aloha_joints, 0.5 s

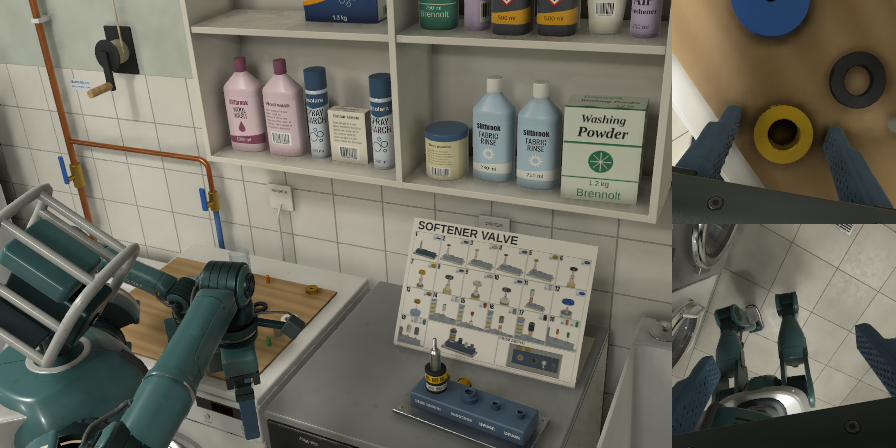R joints 152 43 -110 111 -41 98 -116, 311 -165 345, 0 0 -100, 0 -100 0, 110. L joints 69 112 -91 141 -116 83 131, 206 458 24, -3 31 -95, 99 10 0, 68. Torso joints 363. Base. Camera 322 -1096 1092, 14 88 -45, 98 -20 -9
[1.206, 1.948, -1.592, 2.467, -2.029, 1.441, 2.284, 0.62, 2.646, 0.743, -1.916, 1.942, -0.715, 1.707, -2.023, 1.00, 0.363, 0.000, 0.000, 0.000]

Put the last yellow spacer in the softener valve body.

[1.206, 1.948, -1.592, 2.467, -2.029, 1.440, 2.284, 0.33, 2.646, 0.743, -1.916, 1.942, -0.715, 1.707, -2.023, 1.00, 0.363, 0.000, 0.000, 0.000]
